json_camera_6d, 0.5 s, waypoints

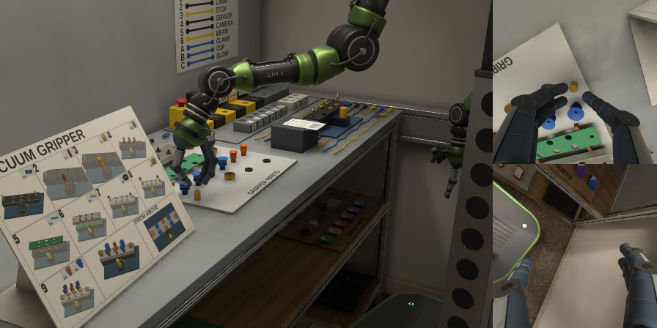R 663 41 1949, -15 64 75, -4 -76 64, 126, tips 0 -75 146, 12 74 147, -12 74 147. L -121 35 1369, 4 92 38, -84 23 -49, 21, tips 0 20 146, 12 -19 146, -12 -18 147. Base. Camera 1440, 1 -94 -35
{"right": {"position": [0.663, 0.041, 1.949], "rotation": [-0.988, -0.068, -0.138, -0.037, -0.764, 0.644], "gripper": 0.126, "thumb": [0.000, -0.075, 0.146], "index": [0.012, 0.074, 0.147], "middle": [-0.012, 0.074, 0.147]}, "left": {"position": [-0.121, 0.035, 1.369], "rotation": [0.538, 0.300, -0.788, -0.842, 0.235, -0.486], "gripper": 0.021, "thumb": [0.000, 0.020, 0.146], "index": [0.012, -0.019, 0.146], "middle": [-0.012, -0.018, 0.147]}, "base": [0.000, 0.000, 0.000]}

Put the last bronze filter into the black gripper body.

{"right": {"position": [0.663, 0.041, 1.949], "rotation": [-0.988, -0.068, -0.138, -0.037, -0.764, 0.644], "gripper": 0.126, "thumb": [0.000, -0.075, 0.146], "index": [0.012, 0.074, 0.147], "middle": [-0.012, 0.074, 0.147]}, "left": {"position": [-0.119, 0.062, 1.382], "rotation": [0.538, 0.300, -0.788, -0.842, 0.235, -0.485], "gripper": 0.021, "thumb": [0.000, 0.021, 0.146], "index": [0.012, -0.019, 0.146], "middle": [-0.012, -0.018, 0.147]}, "base": [0.000, 0.000, 0.000]}
